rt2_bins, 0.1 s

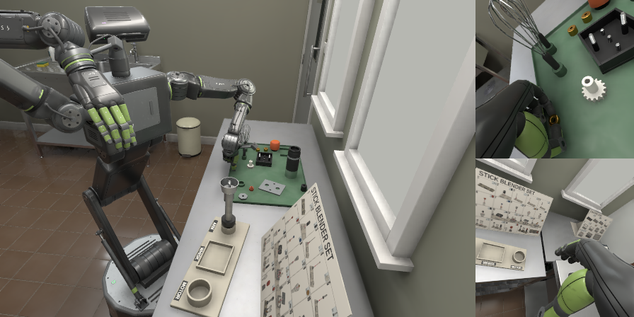R 391 -244 443, 0 0 -100, 100 0 0, 96, tips 15 -12 123, 21 106 124, 4 106 125, -13 107 122, -28 104 102. L 245 364 -1, 0 1 -100, 63 -78 -1, 6, tips 17 -31 105, 18 -60 106, 6 -44 68, -10 -40 61, -21 -39 55. Base. Camera 953 -516 721, -53 68 -51, 78 63 3

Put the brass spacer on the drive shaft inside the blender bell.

0 128 128 128 128 128 128 0 128 128 128 128 128 128 128 128 128 128 128 128 128 128 128 128 128 131 128 128 128 241 128 128 128 128 128 128 128 128 128 128 128 128 128 128 128 128 128 128
